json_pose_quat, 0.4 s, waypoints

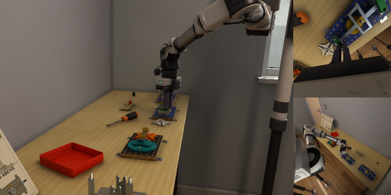R 538 206 58, 0 1 -100, -26 -97 -1, 8. Base. Camera 108 1233 350, 45 -87 -23, -89 -46 3
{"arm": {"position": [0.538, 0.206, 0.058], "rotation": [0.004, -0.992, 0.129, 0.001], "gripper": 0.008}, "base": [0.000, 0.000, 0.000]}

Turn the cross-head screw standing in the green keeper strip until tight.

{"arm": {"position": [0.537, 0.205, 0.057], "rotation": [0.004, -0.830, 0.558, 0.004], "gripper": 0.000}}
